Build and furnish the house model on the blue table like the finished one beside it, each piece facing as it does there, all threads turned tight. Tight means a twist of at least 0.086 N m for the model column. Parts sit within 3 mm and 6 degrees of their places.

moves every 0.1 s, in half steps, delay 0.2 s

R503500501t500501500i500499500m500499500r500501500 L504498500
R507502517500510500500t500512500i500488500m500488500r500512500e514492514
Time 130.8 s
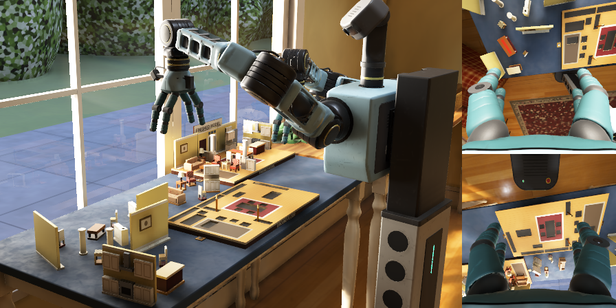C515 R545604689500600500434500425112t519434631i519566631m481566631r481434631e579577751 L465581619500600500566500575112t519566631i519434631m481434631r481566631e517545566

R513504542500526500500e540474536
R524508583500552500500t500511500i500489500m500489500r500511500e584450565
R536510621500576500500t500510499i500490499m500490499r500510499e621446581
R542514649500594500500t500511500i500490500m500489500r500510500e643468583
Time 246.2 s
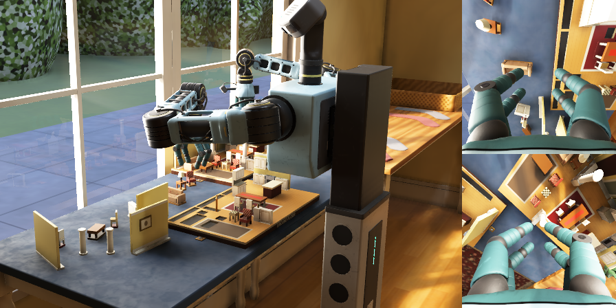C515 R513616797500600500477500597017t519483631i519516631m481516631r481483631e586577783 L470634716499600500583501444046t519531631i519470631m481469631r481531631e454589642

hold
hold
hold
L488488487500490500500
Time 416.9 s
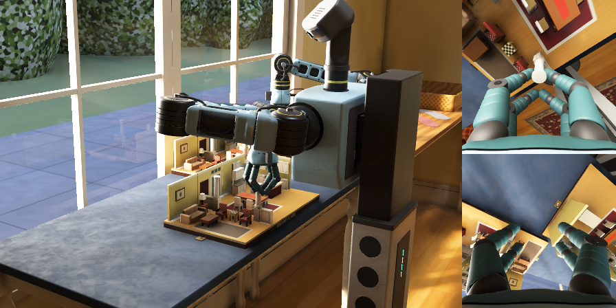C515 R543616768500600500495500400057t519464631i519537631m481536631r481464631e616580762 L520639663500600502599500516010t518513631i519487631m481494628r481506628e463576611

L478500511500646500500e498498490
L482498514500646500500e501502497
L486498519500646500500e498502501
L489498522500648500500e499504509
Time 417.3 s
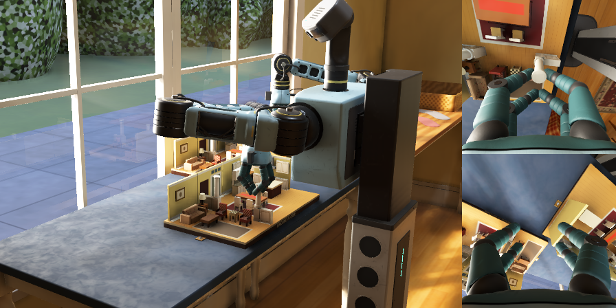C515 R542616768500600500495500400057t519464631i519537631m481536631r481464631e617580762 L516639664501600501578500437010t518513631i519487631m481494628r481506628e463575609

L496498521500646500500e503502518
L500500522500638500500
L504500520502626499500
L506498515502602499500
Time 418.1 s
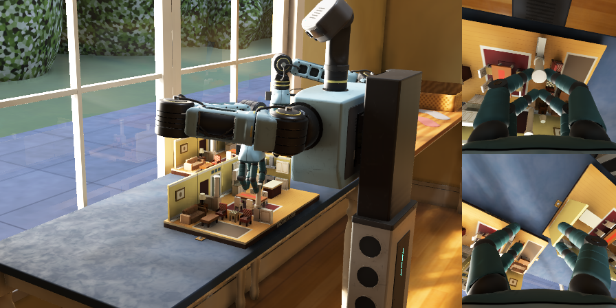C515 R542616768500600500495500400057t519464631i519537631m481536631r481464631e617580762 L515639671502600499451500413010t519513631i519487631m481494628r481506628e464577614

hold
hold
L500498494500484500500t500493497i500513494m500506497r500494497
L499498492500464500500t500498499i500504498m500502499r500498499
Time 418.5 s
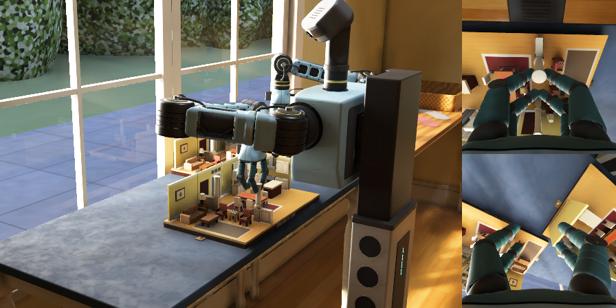C515 R542616768500600500495500400057t519464631i519537631m481536631r481464631e617580762 L515639671502600499446500416010t519513631i519487631m481494628r481506628e464577614

L497498486500432500500t500501500i500499500m500499500r500501500
L496500480500404500500t500503500i500497500m500497500r500503500
L499500475500378500500t500505500i500495500m500495500r500505500e494496474
L500500474500362500500t500507500i500493500m500491501r500509501e498492479
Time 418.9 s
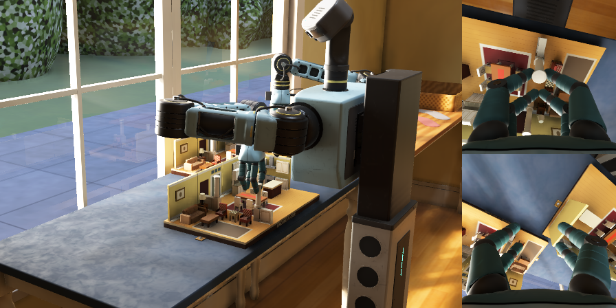C515 R542616768500600500495500400057t519464631i519537631m481536631r481464631e617580762 L514639669502600500475500403014t518515631i519485631m481492629r481507629e463577612

L505498474501354502500t500504500m500490502r500510502
L510498477500350500500i500497500m500492502r500508502
L517500478500350500500m500495502r500506502
L520500481500350500500i500501500m500497501
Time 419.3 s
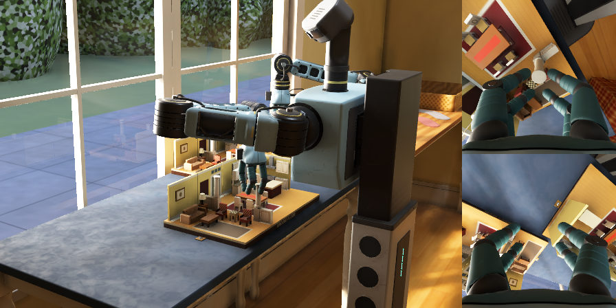C515 R543616768500600500495500400057t519464631i519537631m481536631r481464631e617580762 L515639666501600501553500415025t518520631i519479631m481483630r481516630e463575609

L522500485500350500500
L524498490500350500500
L526498496500350500500m500499500e506492526
L527500502500348500500
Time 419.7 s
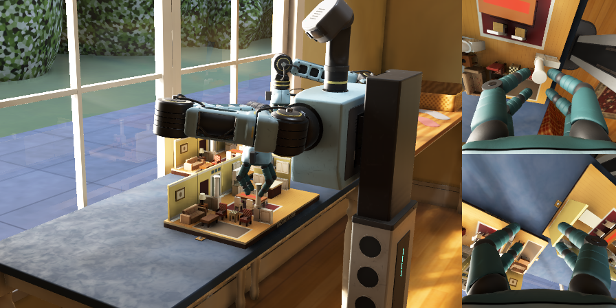C515 R543616768500600500495500400057t519464631i519537631m481536631r481464631e616580762 L518639663500600502599500484024t518520631i519480631m481481631r481519631e463576610

L525500507500348500500
L522500511501348502500
L517500515501350502500
L514500518500350500500
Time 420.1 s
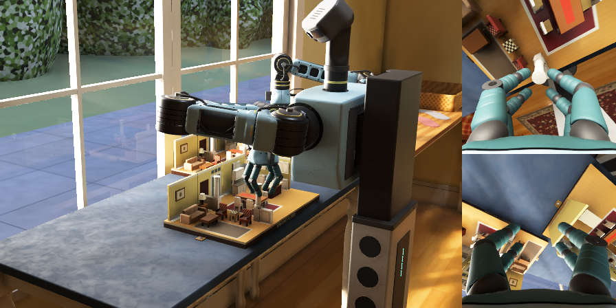C515 R543616768500600500495500400057t519464631i519537631m481536631r481464631e616580762 L522639664499600501576500565024t518520631i519480631m481480631r481520631e464575616

L509498522502350499500
L504498522502350499500e508492520
L498500522501350502500e508494520
L494500522500348500500e505496513
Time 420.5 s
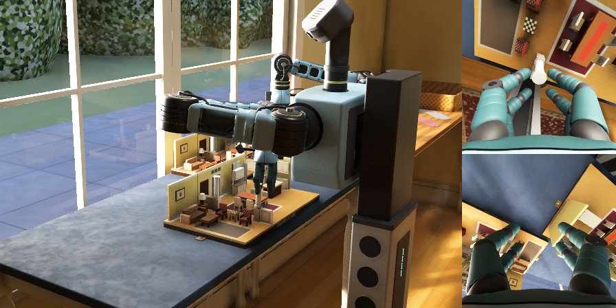C515 R542616768500600500495500400057t519464631i519537631m481536631r481464631e616580762 L524639668498600500501500600024t518520631i519480631m481480631r481520631e466575621

L488500520500348500500e502498506
L483500516500348500500
L479498513501350502500
L477498507501352502500t500495500i500505500m500505500r500495500
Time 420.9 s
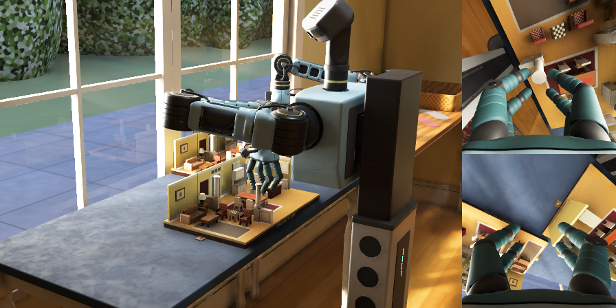C515 R543616768500600500495500400057t519464631i519537631m481536631r481464631e617580762 L522639672499600498424501565024t518520631i519480631m481480631r481520631e466574622

L477498503501360502500
L480500497500372500500t500495500i500505500r500495500
L483500496500396500500t500495500i500505500m500505500r500495500
L487500494500424500500t500499500i500501500m500501500r500499500
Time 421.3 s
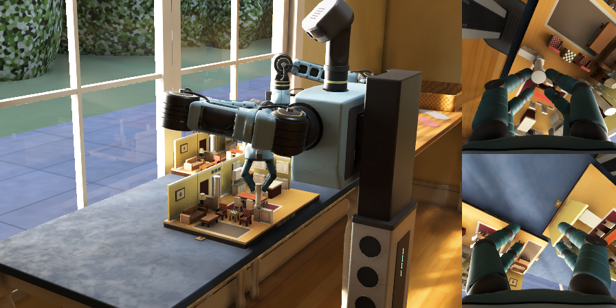C515 R543616768500600500495500400057t519464631i519537631m481536631r481464631e617580762 L518639673500600498401500490016t518516631i519484631m481484631r481516631e466573620

L491500495500454500500t500497499i500506498m500506498r500494498
Lt500493497i500512495m500511495r500489495
Lt500490496i500517493m500515494r500485493
Li500516493
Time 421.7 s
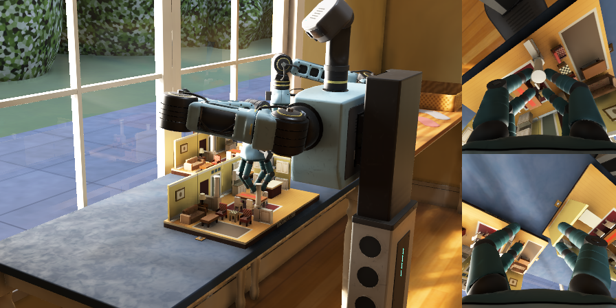C515 R543616768500600500495500400057t519464631i519537631m481536631r481464631e617580762 L517639673501600498410500456012t518513631i519486631m481489630r481510630e465574618

Lt500491496i500517493m500509496r500491496
hold
L503498497502510499500
L506498498502526499500
L511498500500552500500
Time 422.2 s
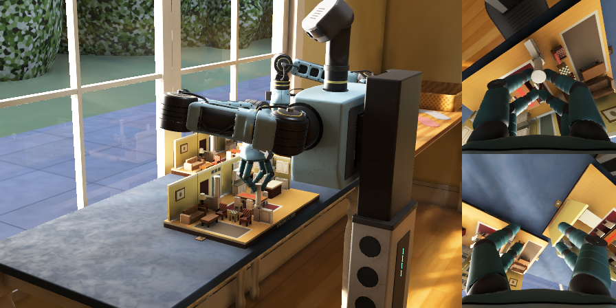C515 R543616768500600500495500400057t519464631i519537631m481536631r481464631e617580762 L517639673501600498410500457010t518512630i519486631m481494628r481506628e465574618

L515498500500582500500
L521498498500608500500
L524498495500628500500e508496520
L524498490500642500500
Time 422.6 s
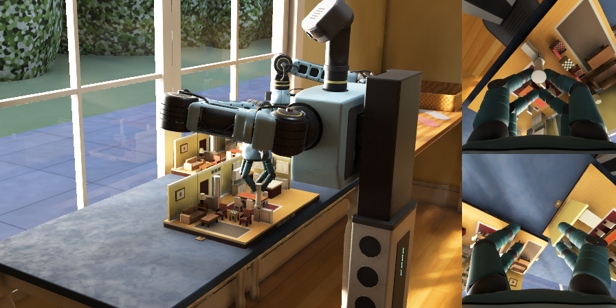C515 R542616768500600500495500400057t519464631i519537631m481536631r481464631e617580762 L519639673501600498400501495010t518512630i519487631m481494628r481506628e466574620

L525498486500648500500
L520498481500650500500
L516498476500650500500
L511498474500650500500
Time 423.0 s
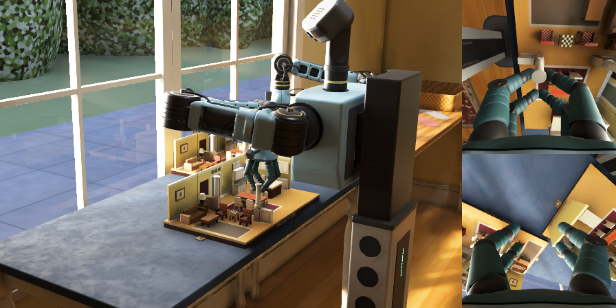C515 R543616768500600500495500400057t519464631i519537631m481536631r481464631e616580762 L523639672499600498428501570010t518513630i519487631m481494628r481506628e467574622

L506500472500650500500
L501498470500650500500
L495498472500650500500
L489498472500650500500e489494468
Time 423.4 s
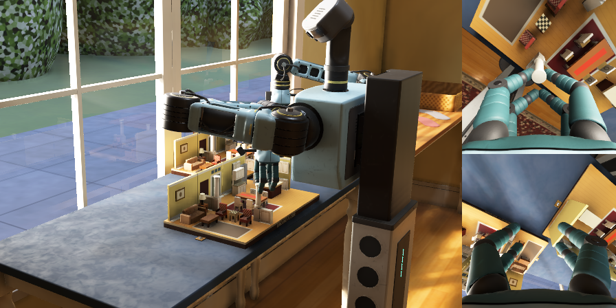C515 R543616768500600500495500400057t519464631i519537631m481536631r481464631e616580762 L524639668498600500506501600010t518513630i519487631m481494628r481506628e466575621

L484498476500650500500
L481498480500650500500
L476500484500650500500
L474500489500650500500
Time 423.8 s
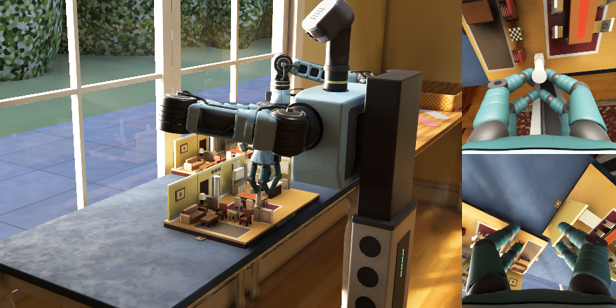C515 R543616768500600500495500400057t519464631i519537631m481536631r481464631e616580762 L522639664499600501579500561010t518513630i519487631m481494628r481506628e464574615

L474498495500650500500
L474498500500650500500
L476498505500650500500e498500484
L478500511500650500500e498498490
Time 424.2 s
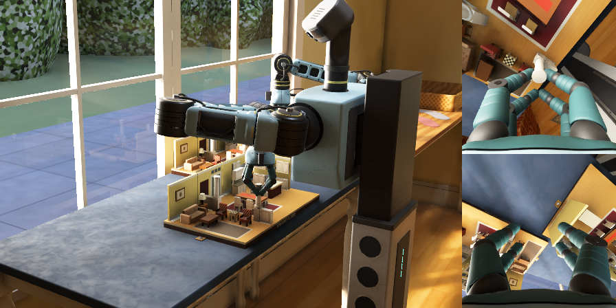C515 R542616768500600500495500400057t519464631i519537631m481536631r481464631e616580762 L518639663500600502598500480010t518513630i519488631m481494628r481506628e463576610

L481500516500652500500e499498498
L486498519500652500500e500502504
L491498521500652500500e500502511
L496498521500646500500e503502518
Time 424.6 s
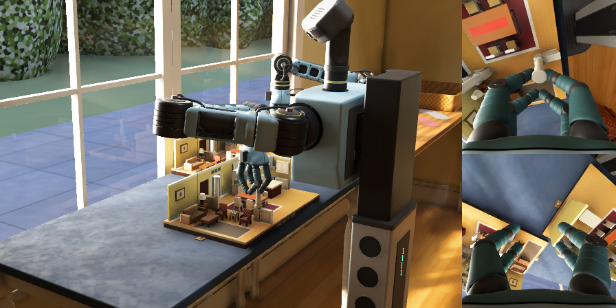C515 R542616768500600500495500400057t519464631i519537631m481536631r481464631e617580762 L515639666501600501548500412010t518513630i519487631m481494628r481506628e463575609

L502500521500636500500e505502524
L505500517502616499500
L504498511502590499500
L505498507502560499500
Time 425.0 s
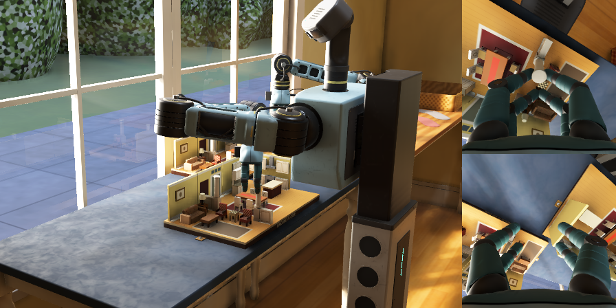C515 R543616768500600500495500400057t519464631i519537631m481536631r481464631e617581762 L514639670502600499472500404010t518513630i519487631m481494628r481506628e463576613

L503498501500532500500
L502498499500514500500
hold
hold
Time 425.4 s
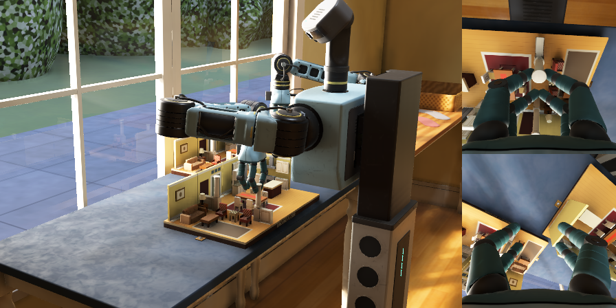C515 R543616768500600500495500400057t519464631i519537631m481536631r481464631e616581762 L515639671502600499448500415010t518513630i519487631m481494628r481506628e464576614

hold
L500498494500484500500t500492497i500512495m500506497r500493497
L498498490500462500500t500497499i500504498m500502499r500498499
L496498484500432500500t500501500i500499500m500499500r500501500
L496500480500404500500t500503500i500497500m500497500r500503500
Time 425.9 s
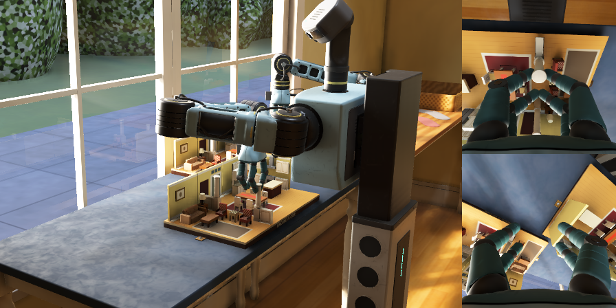C515 R542616768500600500495500400057t519464631i519537631m481536631r481464631e616581762 L515639671502600499451500413010t518513630i519487631m481494628r481506628e464576613

L499500477500380500500t500505500i500496500m500495500r500505500
L502500473500364500500t500507500i500494499m500491501r500509501
L507500474500356500500t500504501i500496500m500490502r500510502e498490484
L511498474500350500500m500492502r500508502
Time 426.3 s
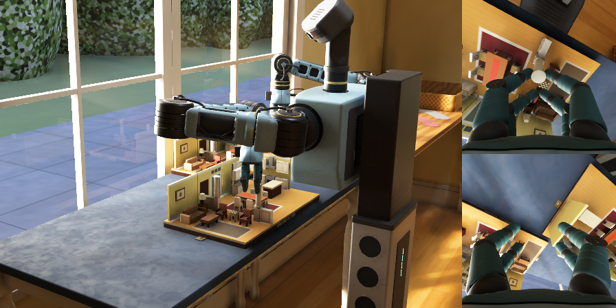C515 R543616768500600500495500400057t519464631i519537631m481536631r481464631e616581762 L514639668502600500504500400017t518517630i519483631m481490628r481509628e463576610

L516498476500350500500m500495502r500506502
L520500481500350500500m500497501
L523500487500350500500m500498501
L527500491500348500500
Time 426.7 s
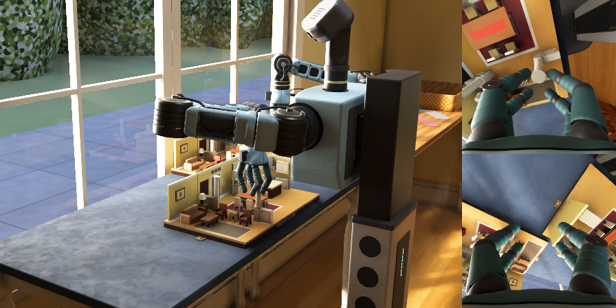C515 R543616768500600500495500400057t519464631i519537631m481536631r481464631e617580762 L516639664501600501577500437024t518520631i519480631m481482630r481518631e463575609

L526500496500348500500
L527498502500348500500e506494530
L525498507500350500500
L522498513500350500500
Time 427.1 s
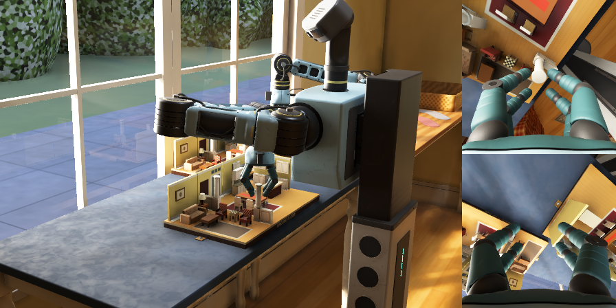C515 R543616768500600500495500400057t519464631i519537631m481536631r481464631e617580762 L520639663500600501598500518024t518520631i519480631m481481631r481520631e463575613

L517500517500350500500
L514500520500350500500
L509500522501350502500
L504500522501350502500e510494526
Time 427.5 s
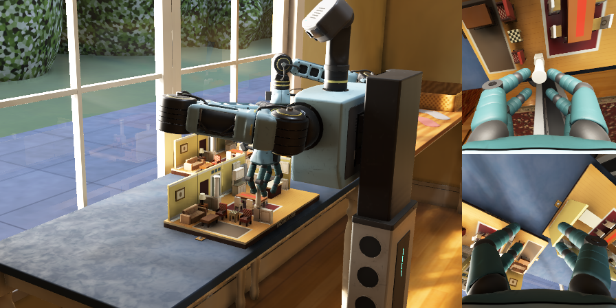C515 R543616768500600500495500400057t519464631i519537631m481536631r481464631e617580762 L523639666499600500551500586024t518520631i519480631m481480631r481520631e465575619

L498500522501348502500
L492498523502348499500
L487498520502350499500
L483498516502350499500
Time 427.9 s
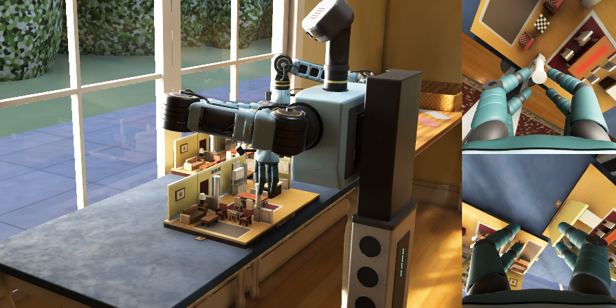C515 R543616768500600500495500400057t519464631i519537631m481536631r481464631e617580762 L524639670498600499468501595024t518520631i519480631m481480631r481520631e466574622

L478500511500350500500
L477500507500352500500t500495500i500505500m500505500r500495500
L477500503500360500500
L478500498501372502500t500495500i500505500m500505500r500495500
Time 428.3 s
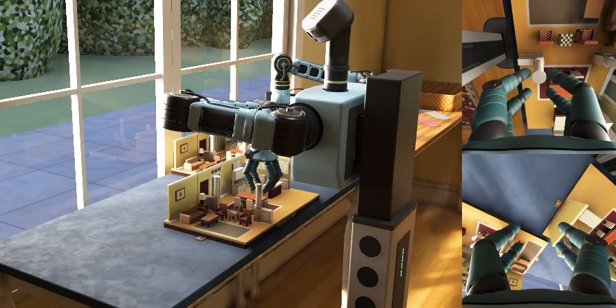C515 R542616768500600500495500400057t519464631i519537631m481536631r481464631e617580762 L521639673500600498407501537024t518520631i519480631m481480631r481520631e466574621

L483500494501396502500t500495500i500505500m500505500r500495500e496492484
L487500494500424500500t500498500i500503500m500502500r500498500
L493498494500454500500t500496498i500506498m500506498r500494498
Lt500493496i500513494m500511495r500489495
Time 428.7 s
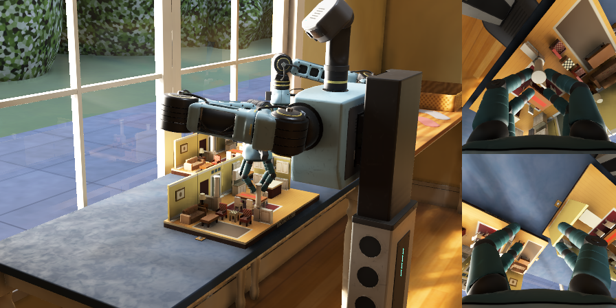C515 R542616768500600500495500400057t519464631i519537631m481536631r481464631e617580762 L517639673500600499405500469013t518514631i519485631m481486631r481514631e465574618

Lt500490495i500517492m500515493r500485493
Li500516493m500511495r500489495
L501498497t500490496i500516493m500508496r500492496
hold
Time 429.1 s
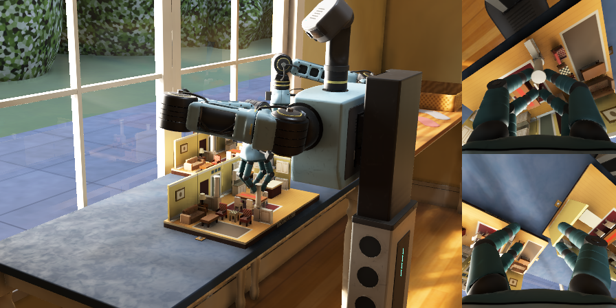C515 R542616768500600500495500400057t519464631i519537631m481536631r481464631e617580762 L517639673501600499411500455010t518512630i519486631m481494628r481506628e465573618

L504498499500510500500
L506498500500526500500
L509498501500552500500
L515498500500580500500
L519498499500608500500
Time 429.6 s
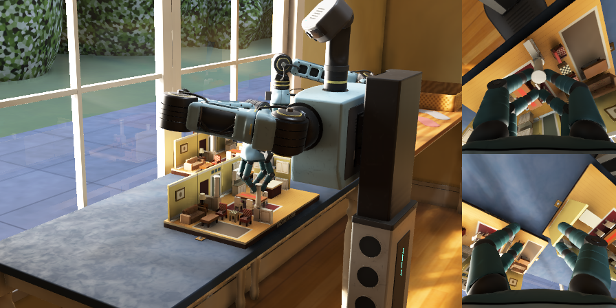C515 R542616768500600500495500400057t519464631i519537631m481536631r481464631e617580762 L517639673501600499406500467010t518512630i519486631m481494628r481506628e465574619

L524498495500630500500
L524498490500642500500
L525498486500648500500
L522498480500650500500
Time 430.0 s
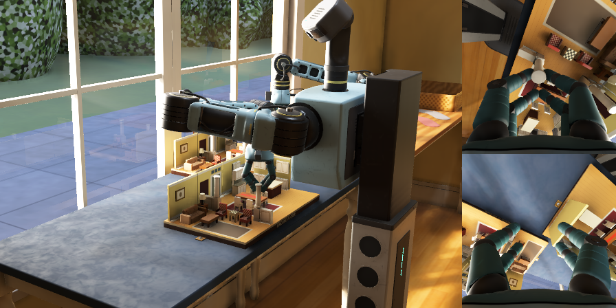C515 R543616768500600500495500400057t519464631i519537631m481536631r481464631e617580762 L521639673500600498406500533010t518512630i519486631m481494628r481506628e466574621

L518498475500650500500e500496500
L513498473500650500500
L508498471500650500500
L501498470500650500500
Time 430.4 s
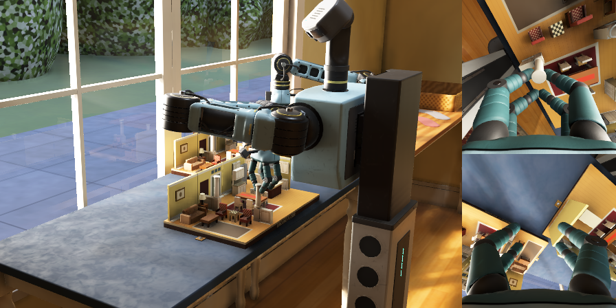C515 R543616768500600500495500400057t519464631i519537631m481536631r481464631e617580762 L524639670499600499463500593010t518512630i519487631m481494628r481506628e466574622

L494498470500650500500
L489498472500650500500
L485498474500650500500
L481498480501650502500
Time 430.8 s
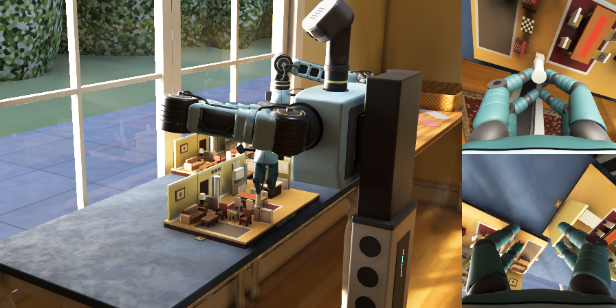C515 R543616768500600500495500400057t519464631i519537631m481536631r481464631e617580762 L524639666499600501547500588010t518512630i519487631m481494628r481506628e465575618

L476498484501650502500e493494466
L474498489501650502500
L474498493500650500500
L472498500500650500500
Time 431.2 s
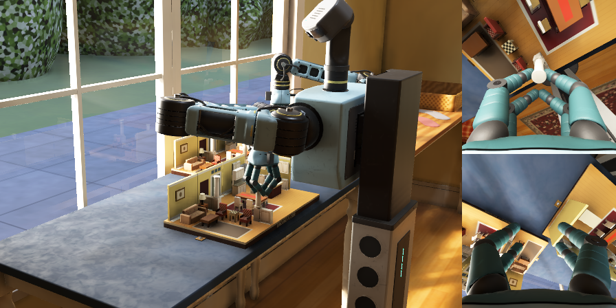C515 R543616768500600500495500400057t519464631i519537631m481536631r481464631e616580762 L520639663500600502598500522010t518512630i519487631m481494628r481506628e463575612

L474498506500650500500
L477498512500650500500
L481498516500650500500e500498500
L484498519500652500500
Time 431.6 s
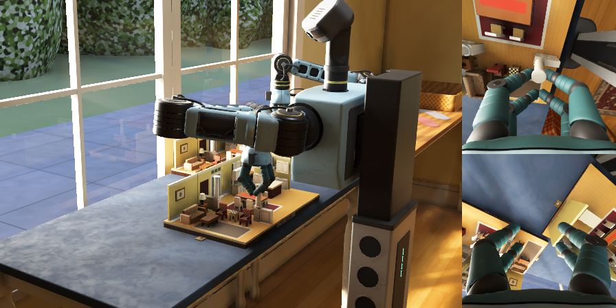C515 R542616768500600500495500400057t519464631i519537631m481536631r481464631e616580762 L516639664501600501580500441010t518512630i519487631m481494628r481506628e463576609

L490498523502652499500
L496500523502646499500
L502498521502636499500
L505498517501616502500
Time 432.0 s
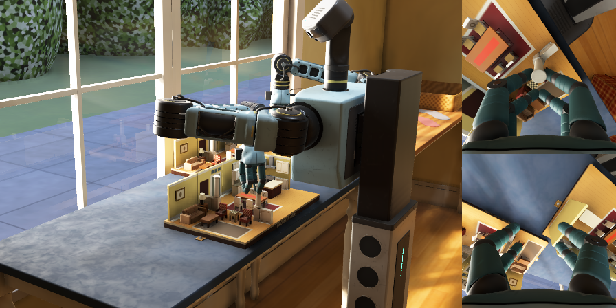C515 R542616768500600500495500400057t519464631i519537631m481536631r481464631e617580762 L514640668502600500507500400010t518512630i519487631m481494628r481506628e463576610

L505498513501590502500
L505498507500560500500
L503498501502532499500
L502498499t501492498i499514494m500506498r500494498
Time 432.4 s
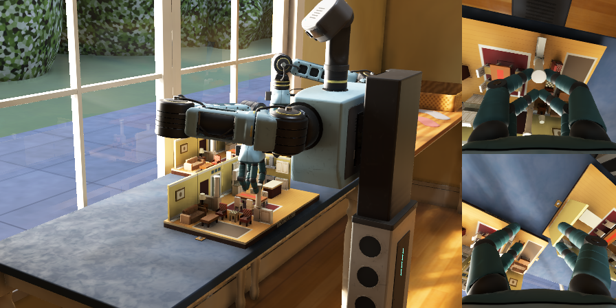C515 R543616768500600500495500400057t519464631i519537631m481536631r481464631e617580762 L514640671501600499452500412010t518512630i519487631m481494628r481506628e464577614

hold
L501498497500502500500
Lt500494498i499511496m500503499r500497499
Lt500497499i499507497m500499500r500501500
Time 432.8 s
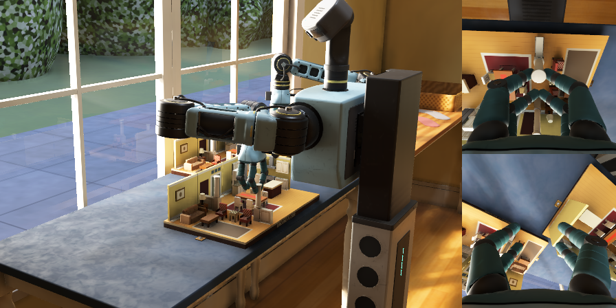C515 R542616768500600500495500400057t519464631i519537631m481536631r481464631e617580762 L515639671501600500447500415010t519512631i519487631m481494628r481506628e464577614

L500500496500496500500i500506498
L500500494500482500500t500499500i500502499m500501500r500499500
L499500492500464500500t500501500i500499500m500500499r500500499
L497500486500434500500t500503500i500497500m500498500r500502500e496492484
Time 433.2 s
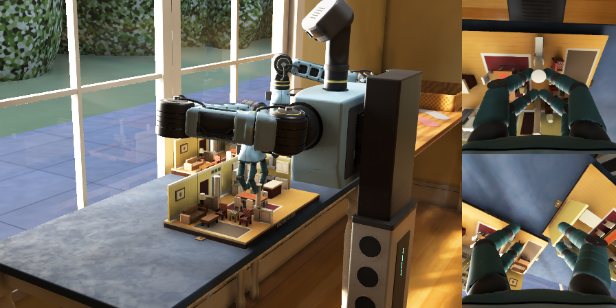C515 R543616768500600500495500400057t519464631i519537631m481536631r481464631e617580762 L514639671501600499449500414011t519513631i519486631m481493629r481507629e464577614

L497500482500406500500t500505500i500495500m500495500r500505500
L499498477500380500500t500507500i500493500m500491502r500509502
L502498473500364500500t500505500i500496500m500490502r500509502
L506498472500354500500i500499500r500508502
